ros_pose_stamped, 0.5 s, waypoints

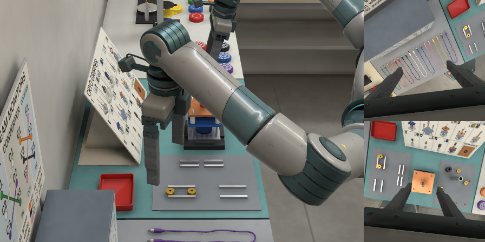R 564 -87 1059, 19 8 -98, 37 -93 0, 73. L 451 560 1212, 0 0 -100, 0 -100 0, 128. Base. Camera 105 1450 1979, 27 -77 -58, -94 -34 1
right_pose: {position: {x: 0.5636, y: -0.0869, z: 1.0591}, orientation: {x: -0.977, y: -0.188, z: -0.103, w: 0.020}}
right_gripper: {position: 0.0727}
left_pose: {position: {x: 0.4514, y: 0.5604, z: 1.2116}, orientation: {x: 1.000, y: 0.001, z: -0.001, w: 0.000}}
left_gripper: {position: 0.1280}
base: {forward: 0.0000, left: 0.0000, turn_left: 0.000}

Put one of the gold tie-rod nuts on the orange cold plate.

right_pose: {position: {x: 0.6250, y: -0.1391, z: 1.0491}, orientation: {x: -0.930, y: -0.360, z: -0.064, w: 0.023}}
right_gripper: {position: 0.0377}
left_pose: {position: {x: 0.4510, y: 0.5606, z: 1.2116}, orientation: {x: 1.000, y: 0.001, z: 0.000, w: 0.000}}
base: {forward: 0.0000, left: -0.0001, turn_left: 0.000}
